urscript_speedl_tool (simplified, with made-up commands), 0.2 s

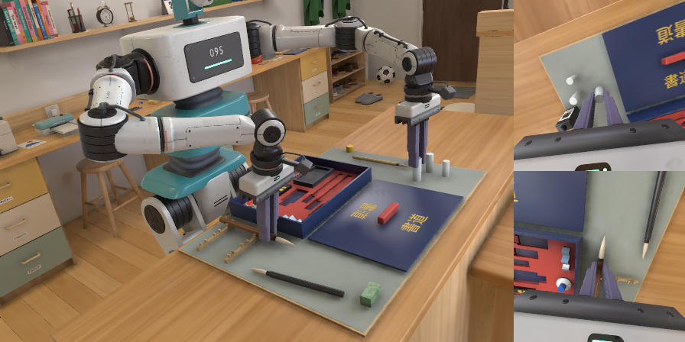R -46 522 824, -11 99 10, -65 0 -76, 14. L 358 490 1042, 0 100 0, -78 -1 -62, 21. Base. Camera 554, -6 41 91, 99 14 0

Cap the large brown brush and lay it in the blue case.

right: speedl(in_tool([-0.008, -0.001, -0.051, 0.01, 0.00, 0.01]), a=5)
right: rq_move(255)
left: speedl(in_tool([0.000, 0.000, 0.000, 0.00, 0.00, 0.00]), a=5)
left: rq_move(255)
set_base([0.000, 0.000, 0.00])
